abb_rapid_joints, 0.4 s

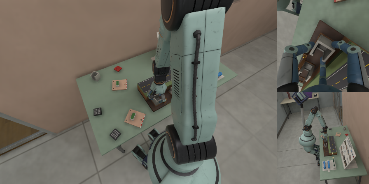R joints 35 18 136 6 25 -27, 211 -184 64, -14 3 -99, 96 -23 -14, 53, tips 0 -33 146, 30 18 146, -30 17 146. Torso joints 220. Base. Camera 27 162 704, 40 -37 -84, -68 -73 0
MoveAbsJ [34.8,18.1,136.2,6.3,25.0,-27.4], vmax, fine, tool0;
g_MoveTo 52.7;
Set_thumb [0.0,-32.9,145.7];
Set_index [30.3,17.9,146.1];
Set_middle [-30.3,17.4,145.8];
Set_torso [219.7];
Set_base [0.0,0.0,0.0];

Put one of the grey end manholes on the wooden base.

MoveAbsJ [34.7,18.5,136.2,6.4,24.6,-27.5], vmax, fine, tool0;
g_MoveTo 55.1;
Set_thumb [0.0,-35.1,145.8];
Set_index [32.4,19.0,146.1];
Set_middle [-32.5,18.5,145.9];
Set_base [0.1,0.0,0.0];
